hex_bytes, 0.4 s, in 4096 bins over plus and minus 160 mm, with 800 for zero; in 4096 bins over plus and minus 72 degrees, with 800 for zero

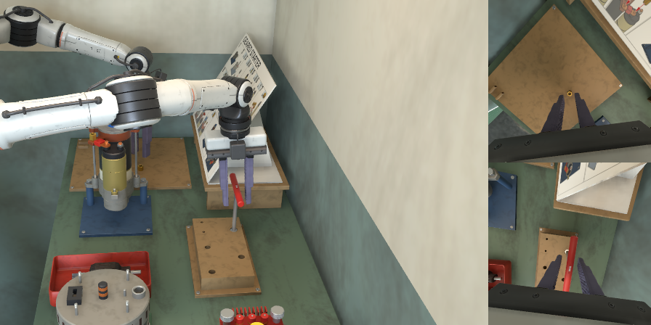R 31 729 1195, 8 100 0, 98 -8 16, 40. L -234 785 1508, 0 100 0, 90 0 -43, 26. Base. Camera 846, 3 47 88, 100 -7 0

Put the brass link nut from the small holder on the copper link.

7F3808769800800800B038008008618008007F9CBB800800800
